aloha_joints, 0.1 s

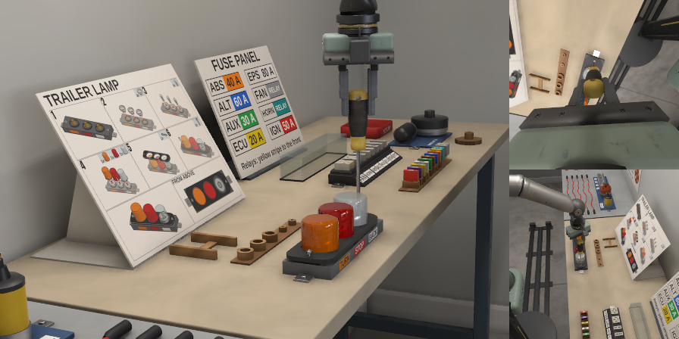R joints 60 13 -19 112 5 56 75, 142 -425 210, 0 0 -100, -41 91 0, 31. Torso joints 488. Camera 1404 18 425, -87 -44 -23, -44 90 -4
[1.045, 0.219, -0.329, 1.952, 0.085, 0.980, 1.306, 0.28, 0.488]

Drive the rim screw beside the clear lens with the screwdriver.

[1.091, 0.215, -0.277, 1.951, 0.072, 0.982, 0.873, 0.21, 0.488]
